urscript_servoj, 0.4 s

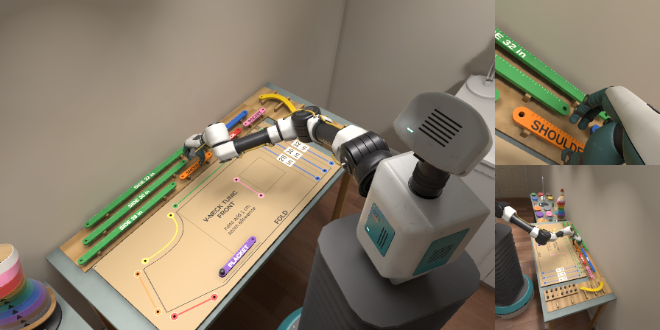R joints -14 63 77 28 -48 68, 342 -708 53, 1 -3 -100, 50 -86 3, 33, tips 15 23 124, 24 71 125, 6 71 125, -10 40 66, -21 39 60. Torso joints 405. Base. Camera 536 384 1248, -23 -62 -75, -94 35 0
servoj([-0.2450, 1.1022, 1.3388, 0.4918, -0.8401, 1.1855])
rq_move(166)
set_thumb([0.015, 0.023, 0.124])
set_index([0.024, 0.071, 0.125])
set_middle([0.006, 0.071, 0.125])
set_ring([-0.010, 0.040, 0.066])
set_little([-0.021, 0.039, 0.060])
set_torso([0.405])
set_base([0.000, 0.000, 0.0000])

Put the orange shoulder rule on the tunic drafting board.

servoj([-0.1568, 0.9947, 1.2472, 0.4197, -0.8107, 1.1100])
set_thumb([0.015, 0.022, 0.124])
set_index([0.024, 0.072, 0.125])
set_ring([-0.010, 0.041, 0.066])
